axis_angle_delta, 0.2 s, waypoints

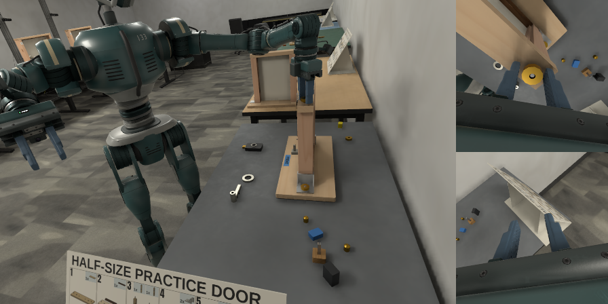R 524 -309 1166, 81 7 -58, 9 -100 0, 38. L 542 395 1081, -1 -1 -100, 94 -35 0, 37. Base. Camera 1123 -246 1378, -77 43 -48, 55 82 -14

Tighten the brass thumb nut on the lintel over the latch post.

right position: 0.0 0.0 0.0
left position: 0.0 0.0 0.0; rotation: 0.00 0.00 1.00 23.5
base: 0.0 0.0 0.0
